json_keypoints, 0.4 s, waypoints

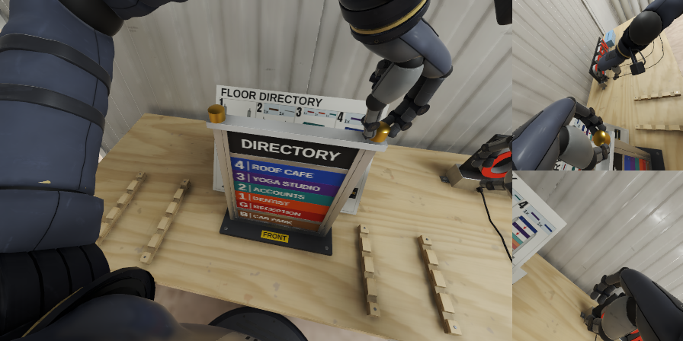R 526 -266 234, 41 -3 -91, 90 20 39, 24, tips 15 27 124, 24 66 125, 7 67 125, -10 40 67, -21 39 59. L 403 -36 359, 1 0 -100, -69 72 0, 18, tips 15 -28 124, 24 -61 126, 6 -62 125, -10 -43 56, -22 -42 51. Base. Head 23 50. Camera 121 30 543, 59 25 -76, 39 -92 0
{"right": {"points": [477.0, -262.2, 343.7, 506.2, -270.7, 225.5, 545.7, -261.7, 242.9], "thumb": [15.0, 27.1, 124.2], "index": [24.1, 65.9, 124.9], "middle": [6.6, 66.6, 125.0], "ring": [-9.9, 39.7, 66.6], "little": [-21.4, 39.2, 59.3]}, "left": {"points": [402.5, -37.0, 479.4, 390.0, -22.7, 359.4, 416.4, -50.2, 359.4], "thumb": [15.3, -28.0, 124.1], "index": [23.6, -60.6, 126.0], "middle": [6.3, -61.7, 125.1], "ring": [-10.2, -42.6, 55.6], "little": [-21.8, -41.6, 51.0]}, "base": [0.0, 0.0, 0.000], "head": [0.402, 0.868]}

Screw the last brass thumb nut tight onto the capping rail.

{"right": {"points": [477.3, -261.9, 343.1, 506.5, -270.4, 225.0, 546.0, -261.5, 242.3], "thumb": [14.9, 27.2, 124.1], "middle": [7.5, 66.8, 125.0], "ring": [-10.3, 39.4, 66.3], "little": [-21.3, 39.2, 59.4]}, "left": {"points": [403.3, -36.6, 478.5, 397.2, -26.8, 358.5, 410.0, -46.1, 358.6], "thumb": [16.8, -44.9, 119.1], "index": [22.1, -52.2, 123.4], "middle": [6.1, -54.2, 122.2], "ring": [-10.6, -42.1, 55.9], "little": [-21.1, -40.7, 52.0]}, "base": [-0.5, 0.0, 0.000]}
